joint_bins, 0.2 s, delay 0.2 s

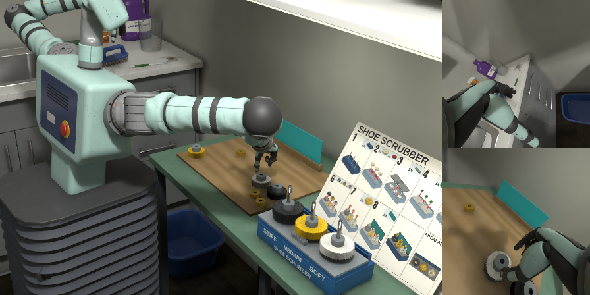R joints 86 87 -100 124 53 -41 97, 475 -257 79, -1 21 -98, 100 5 0, 27, tips 13 12 104, 12 67 105, 6 37 62. L joints 111 121 -77 126 119 -110 103, 380 451 343, 0 0 -100, -76 -64 0, 81, tips 13 10 103, 18 -89 104, 3 -90 105. Torso joints 219. Base. Camera -543 -1285 862, 57 69 -45, 78 -63 2

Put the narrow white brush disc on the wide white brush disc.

120 123 130 125 118 129 134 87 128 128 128 128 128 128 128 128 128 128 128 128 128 128 128 128 255 128 128 128 128 128 128 128 128 128 128 128 128 128
